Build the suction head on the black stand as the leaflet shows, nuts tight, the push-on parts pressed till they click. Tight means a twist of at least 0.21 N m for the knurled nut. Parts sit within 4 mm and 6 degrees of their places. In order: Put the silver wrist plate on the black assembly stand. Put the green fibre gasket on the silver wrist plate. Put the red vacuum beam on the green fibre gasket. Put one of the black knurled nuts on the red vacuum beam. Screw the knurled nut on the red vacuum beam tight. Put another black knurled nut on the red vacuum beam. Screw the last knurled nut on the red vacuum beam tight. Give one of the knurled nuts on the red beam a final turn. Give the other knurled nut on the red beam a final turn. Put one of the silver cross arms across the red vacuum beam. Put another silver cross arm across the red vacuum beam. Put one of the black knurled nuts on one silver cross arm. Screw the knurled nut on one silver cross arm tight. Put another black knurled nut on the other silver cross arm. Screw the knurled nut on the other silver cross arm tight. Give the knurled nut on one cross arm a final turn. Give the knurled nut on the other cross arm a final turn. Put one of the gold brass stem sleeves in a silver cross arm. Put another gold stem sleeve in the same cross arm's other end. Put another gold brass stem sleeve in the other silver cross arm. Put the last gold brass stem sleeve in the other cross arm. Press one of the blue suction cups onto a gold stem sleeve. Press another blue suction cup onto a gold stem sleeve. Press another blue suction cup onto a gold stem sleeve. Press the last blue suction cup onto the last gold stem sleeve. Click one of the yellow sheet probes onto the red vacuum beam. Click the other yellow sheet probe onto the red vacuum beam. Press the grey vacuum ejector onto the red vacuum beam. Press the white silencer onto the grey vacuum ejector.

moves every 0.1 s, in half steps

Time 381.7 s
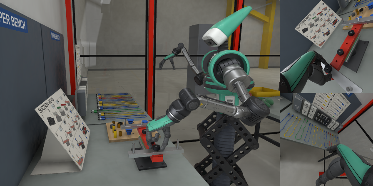C512 R561541704500600500402499519096t515488623i521606624m504606625r487607622l472604602e632560687 L515589429498600500595502469015t515473624i515431626m507456570r490458561l478460556e613561451

Lt501486497i502514497
Lt498488497i502514497
Li502513497
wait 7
Lt501491498i501510498
Lt501499499i501502499
Lt500505500i501497500
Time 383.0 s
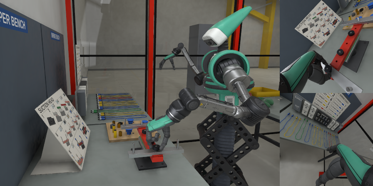C512 R561541704500600500402499519096t515488623i521606624m504606625r487607622l472604602e631560687 L515589429498600500595502469012t514471624i516432626m507456570r490458561l478460556e613561451

hold
Li500498500
Lt501501500i499499500
hold
Lt499500500
Lt500501501m500500502r500501501
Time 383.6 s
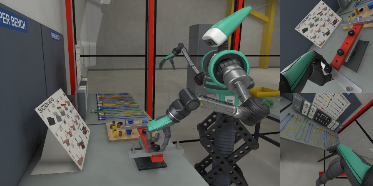C512 R561541704500600500402499519096t515488623i521606624m504606625r487607622l472604602e631560687 L515589429498600500595502469018t514476624i515429626m507456570r490458562l478460556e613561451

Lm500501504r500502504l500501503
hold
Lt501496500i500505500m499500503r500501503
Lt501494500i500506500
